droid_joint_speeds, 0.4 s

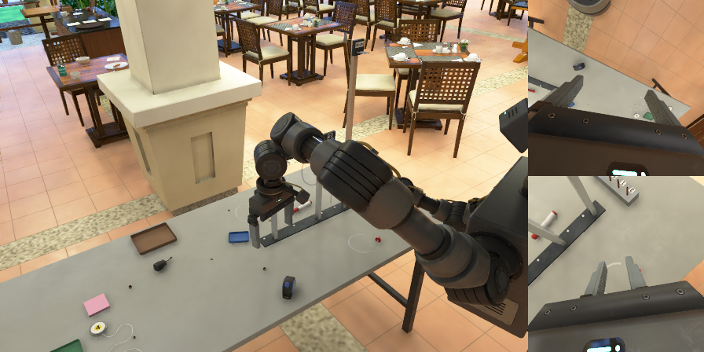R joints 31 14 -22 93 -40 -103 -79, 613 -281 155, 41 -42 -81, -72 -70 -1, 34. L joints -31 147 32 92 -73 46 130, 509 404 522, 0 0 -100, 0 100 0, 110. Torso joints 818. Base. Camera -63 988 1194, 61 -60 -53, -72 -69 -4

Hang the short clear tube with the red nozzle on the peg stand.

[-0.18, -0.23, 0.53, -0.15, 0.19, -0.10, -0.14, 0.69, 0.00, 0.00, 0.00, 0.00, 0.00, 0.00, 0.00, 0.00, 0.000, 0.000, 0.000, 0.000]
